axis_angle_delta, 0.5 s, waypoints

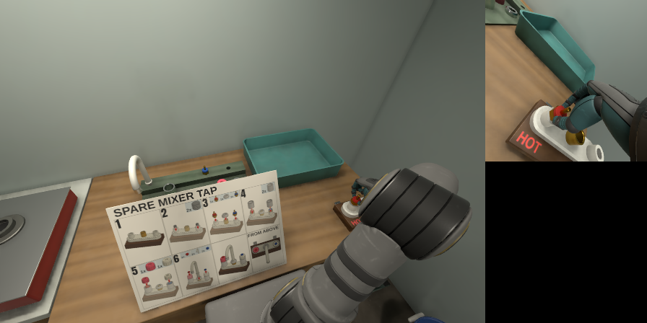R 298 -357 104, 0 1 -100, 100 -7 0, 10, tips 14 23 104, 12 54 105, 5 38 52. Base. Camera 18 133 657, 70 -22 -68, -30 -95 0

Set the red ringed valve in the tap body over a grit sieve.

position: 0.0 0.0 -0.1; rotation: 0.00 0.00 -1.00 51.1; gripper: 0.0; thumb: 0.2 2.4 -0.9; index: 0.4 -2.2 -0.9; middle: 0.0 0.0 0.0
base: 0.0 -0.1 0.0
